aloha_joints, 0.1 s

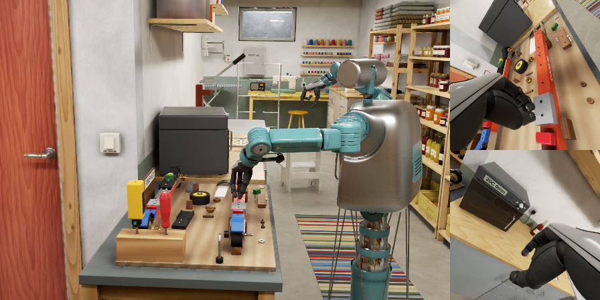R joints 122 76 -78 119 89 -77 31, 459 -308 1217, 17 5 -98, 95 26 18, 21, tips 15 22 125, 15 72 126, 6 44 74. L joints 86 112 -82 73 129 -71 -78, 276 680 1025, 7 10 -99, -86 52 0, 1, tips 15 -39 124, 24 -55 126, 6 -55 125. Torso joints 304. Base. Camera -486 1968 1495, 52 -83 -21, -84 -54 1
[1.504, 1.956, -1.433, 1.283, 2.248, -1.244, -1.359, 0.01, 0.015, -0.039, 0.124, 0.024, -0.055, 0.126, 0.006, -0.055, 0.125, 2.135, 1.321, -1.366, 2.073, 1.561, -1.350, 0.545, 0.22, 0.015, 0.022, 0.125, 0.015, 0.072, 0.126, 0.006, 0.044, 0.074, 0.304, 0.000, 0.000, 0.000]

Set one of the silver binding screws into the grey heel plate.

[1.506, 1.951, -1.443, 1.268, 2.260, -1.248, -1.358, 0.00, 0.015, -0.041, 0.124, 0.023, -0.053, 0.125, 0.006, -0.054, 0.125, 2.135, 1.321, -1.366, 2.073, 1.560, -1.350, 0.545, 0.22, 0.016, 0.021, 0.125, 0.015, 0.072, 0.126, 0.006, 0.044, 0.074, 0.304, 0.000, 0.000, 0.000]
